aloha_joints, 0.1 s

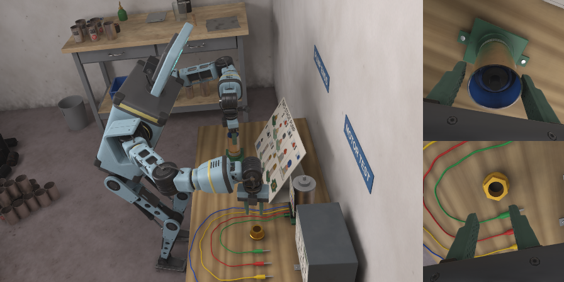R joints 128 51 -89 59 91 -99 -83, 603 -480 150, -1 0 -100, 100 2 -1, 40. L joints 130 14 -93 98 -80 89 -79, 458 -1 124, -1 0 -100, 30 -95 0, 70. Torso joints 368. Base. Camera 744 -1455 1256, -21 77 -61, 98 17 -12
[2.267, 0.236, -1.618, 1.704, -1.394, 1.545, -1.373, 0.63, 2.229, 0.894, -1.549, 1.029, 1.582, -1.735, -1.453, 0.37, 0.368, 0.000, 0.000, 0.000]

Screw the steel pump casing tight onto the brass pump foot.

[2.307, 0.237, -1.653, 1.711, -1.362, 1.510, -0.891, 0.63, 2.235, 0.894, -1.548, 1.029, 1.582, -1.740, -1.453, 0.37, 0.366, 0.000, 0.000, 0.000]
